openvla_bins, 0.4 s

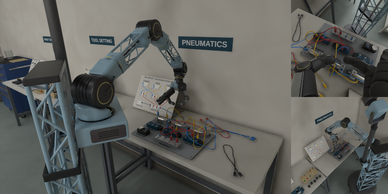R 211 53 1474, -14 94 -30, -96 -5 28, 20, tips 0 -23 158, 30 125 157, 0 21 160, -30 124 157. Camera 795, -6 -93 -37

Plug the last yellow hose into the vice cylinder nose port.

149 118 135 135 183 151 34 128 128 128 128 128 128 128 128 128 128 128 128
